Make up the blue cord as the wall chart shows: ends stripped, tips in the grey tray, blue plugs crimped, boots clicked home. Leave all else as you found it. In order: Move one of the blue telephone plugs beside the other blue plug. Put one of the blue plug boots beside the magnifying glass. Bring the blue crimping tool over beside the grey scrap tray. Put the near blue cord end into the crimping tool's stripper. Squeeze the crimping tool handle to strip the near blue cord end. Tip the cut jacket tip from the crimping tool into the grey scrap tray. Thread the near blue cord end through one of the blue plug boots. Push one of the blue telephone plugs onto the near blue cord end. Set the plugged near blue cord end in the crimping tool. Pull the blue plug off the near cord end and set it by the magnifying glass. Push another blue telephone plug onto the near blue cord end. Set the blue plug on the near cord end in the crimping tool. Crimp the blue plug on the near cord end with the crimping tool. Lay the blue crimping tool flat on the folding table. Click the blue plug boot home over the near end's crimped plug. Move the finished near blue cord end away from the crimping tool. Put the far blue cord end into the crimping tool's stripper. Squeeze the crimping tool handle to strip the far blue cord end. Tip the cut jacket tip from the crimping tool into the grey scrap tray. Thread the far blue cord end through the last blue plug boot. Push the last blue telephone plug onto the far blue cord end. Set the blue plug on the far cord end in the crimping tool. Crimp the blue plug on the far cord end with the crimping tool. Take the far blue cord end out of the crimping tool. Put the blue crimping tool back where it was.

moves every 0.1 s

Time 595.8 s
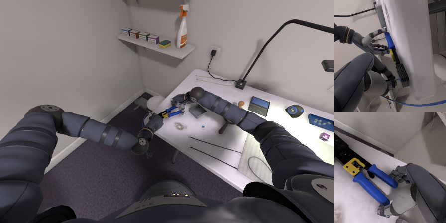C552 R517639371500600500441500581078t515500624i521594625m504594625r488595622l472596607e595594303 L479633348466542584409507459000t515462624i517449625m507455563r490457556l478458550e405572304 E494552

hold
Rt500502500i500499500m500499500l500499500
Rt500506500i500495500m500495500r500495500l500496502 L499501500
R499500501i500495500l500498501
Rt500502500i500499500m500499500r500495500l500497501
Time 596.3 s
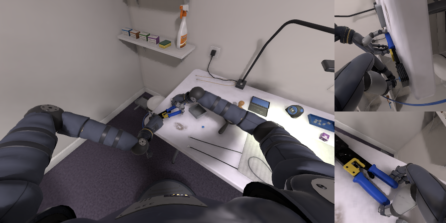C552 R517639371500600500441500581070t515505624i521590625m504590625r488590622l472593608e595594303 L479634348466542584409507459000t515462624i517449625m507455563r490457556l478458550e404572304 E494552

Rt500507501i500497501m499500500r500496500l501496501
Rt500501500i500498500m500498500r500499500l500498501 L500501500
Rt500501500i500499500m500499500r500498500l500498501
Rt500506500i500498500m500499500r500497500l500497500
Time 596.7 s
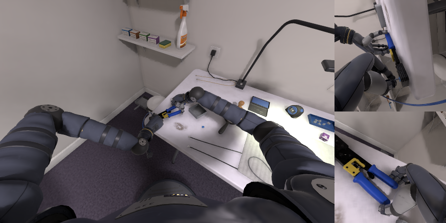C552 R517639371500600500441500581068t515506624i521589626m504589625r488587622l472589609e595594303 L479634348466542584409507459000t515462624i517449625m507455563r490457556l478458550e404572304 E494552

Rt500512500i500495500m500498500
Rt500514499i500493500m500497499
R499500502t502523497i499487500m500494499
R498499503t502521497i499486500
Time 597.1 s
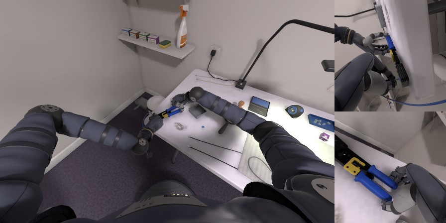C552 R517639372500600500441500581049t515520624i521584626m504585625r488585622l472587609e595594303 L479634348466542584409507459000t515462624i517449625m507455563r490457556l478458550e404572304 E494552

R498499502t502512498i499488499m500495500r500499500l500499500
Rt502507499m500493500r500491500l500491500
Rt502504499i500492499m500495500
Rt502502500i500495500m500497500l500495500
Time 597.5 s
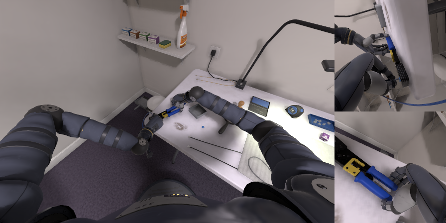C552 R517639372500600500441500581048t515518624i521582625m504581625r488577622l472579609e594594304 L479634348466542584409507459000t515462624i517449625m507455563r490457556l478458550e404572304 E494552

Rt501502500i500497500m500499500r500499500
R499499501t500502500i500499500m500501500r500502500l500501500
R498500502t500501500i500501500r500503500l500503500
Rt500501500i500502500m500502500r500504500l500504500
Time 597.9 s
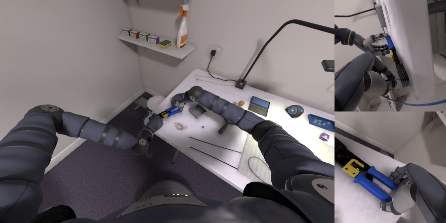C552 R516639373500600500441500581055t515514624i521584626m504584625r487579622l472581609e594594304 L479634348466542584409507459000t515462624i517449625m507455563r490457556l478458550e404572304 E494552

hold
R500500500
hold
Ri500499500m500499500r500499500
R500500501t501507499i500497500m500498500
R499500502t501512499i500495500m500497500
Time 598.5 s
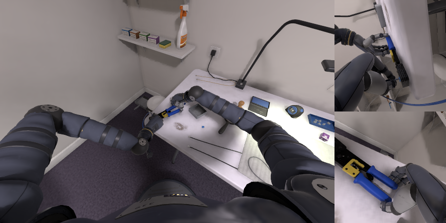C552 R516639373500600500441500581056t515514624i521585626m504585625r487581622l472583609e594594304 L479634348466542584409507459000t515462624i517449625m507455563r490457556l478458550e404572304 E494552

R498500502
R498500502i500494500m500496500r500499500l500499500
Ri499494500m500495500r500498500l500498500
R499500501t502508499i499494500
Rt502509499r500498500l500498500
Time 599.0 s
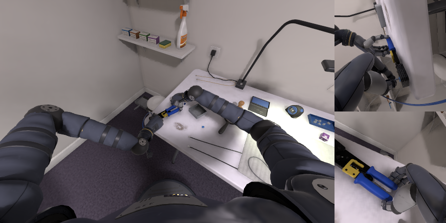C552 R515639374500600500441500581049t514518624i521582626m504582625r488579622l472581609e593594305 L479634348466542584409507459000t515462624i517449625m507455563r490457556l478458550e404572304 E494552

Ri500495499r500498500
Rt503510498m500497499
hold
Rt503512498i500493500m500496499r500499500l500499500
Rt503519496i499489499m500494499
R499499501t504522495i499488499m500493499
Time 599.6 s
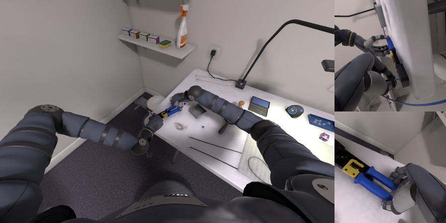C552 R515639374500600500441500581047t514519624i521581625m504581625r487577622l472579609e593594305 L479634348466542584409507459000t515462624i517449625m507455563r490457556l478458550e404572304 E494552

Rt504523495i499488499m500493499
Rr500499500 Lt505490497i501508497
Ri500487499m500492499
hold
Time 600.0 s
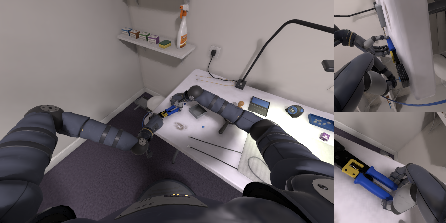C552 R515639374500600500441500581046t514520624i521581626m504582625r487577622l472579609e592594305 L479634348466542584409507459000t515462624i517450625m507455563r490457556l478458550e404572304 E494552

hold
Rt505532490i499481497m500489498
Rt506538487i499478496m500487497
Rt506539486i499477496m500486497r500498500l500498500
Rt506539486i499476495
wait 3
R499499501
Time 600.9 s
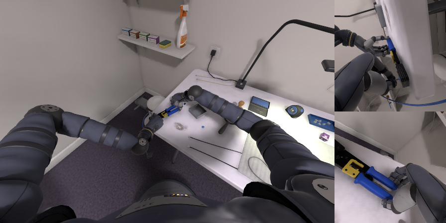C552 R515639374500600500441500581045t514521624i521581625m504581625r487576622l472577609e593594305 L479633348466542584409507459000t515462624i517450625m507455563r490457556l478458550e404572304 E494552

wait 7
R500500500
hold
Rt507539485
hold
hold
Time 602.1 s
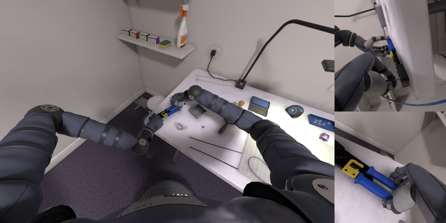C552 R515639374500600500441500581045t514521624i521581625m504581625r487576622l472577609e592594305 L479633348466542584409507459000t515462624i517450625m507455563r490457556l478458550e404572304 E494552

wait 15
Rt508539485
hold
R500499499t504521495i499488498m500493498
R502499497t499500500i499500500m500499500r500501500 Lt504488496i501506498
R503499495t500499500i500501500m500501500r500502500l500502500
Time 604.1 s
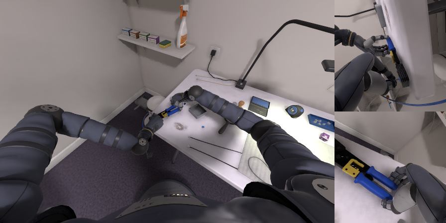C552 R516639373500600500441500581049t514519624i521583625m504582625r487576622l472577609e593594304 L479634348466542584409507459000t515462624i517450625m507455563r490457556l478458550e404572304 E494552

R504500495t500498500i500502500m500502500r500503500l500503500
R504500495t500499500i500502500m500503500r500504500l500505500
R503500496t499492499i500506500m500506500r500509500l500509500
Rt499481499i500515500m500515500r501513500l500515498
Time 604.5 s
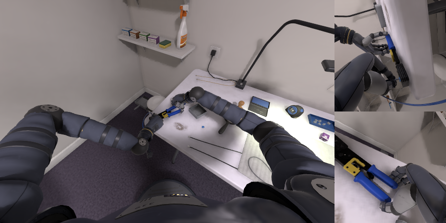C552 R517639372500600500441500581065t515510624i521591626m503590626r487585622l472586609e595594303 L479634348466542584409507459000t515462624i517450625m507455563r490457556l478458550e404572304 E494552

R501500499t499479499i500516499m501518499r501515499l500513497
Rt500487499i500509499m501511499
Rt501499500i500498500m500499500r500504500
Ri500493500m500493500l500502499
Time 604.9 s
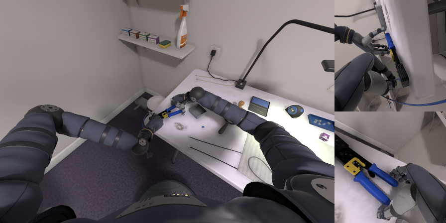C552 R517639371500600500441500581090t515495624i521600625m504601625r488597622l472594607e595594303 L479634348466542584409507459000t515462624i517449625m507455563r490457556l478458550e404572304 E494552

Rt501504501i500494500m500493500
R499498500i500497500m500496500 L500500500
R499494500 L500498500
R500490500 L500495500
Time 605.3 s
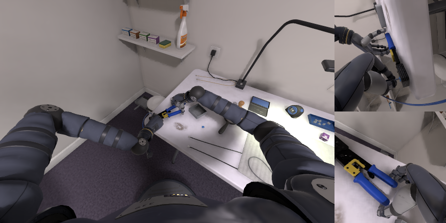C552 R517637371500600500441500581082t515498625i521595625m504596625r488596622l473594607e595594303 L479633348466542584409507459000t516462624i517449625m507455563r490457556l478458550e404572304 E494552

R501487500 L500494500
R500483500e503491504 L500493500
R500480500 L500492500
R500480500 L500491500e500492502
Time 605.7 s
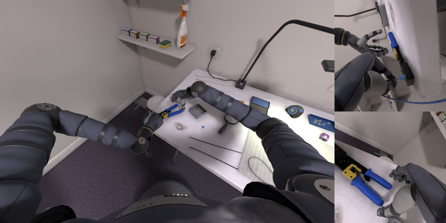C552 R517630371500600500441500581082t515499625i521595625m504596625r488596622l473594607e596590305 L479630348466542584409507459000t516462624i517450625m507455563r490457556l478458550e404570304 E494552

R500482500 L500489500
R500487500 L500490500
R500494500
hold
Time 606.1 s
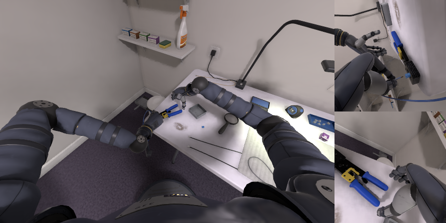C552 R517625371500600500441500581082t515499625i521595625m504596625r488596622l473594607e596588306 L479627348466542584409507459000t516462624i517450625m507455563r490457556l478458550e403568304 E494552

R500500500
hold
Lt501489496
Rm500499500
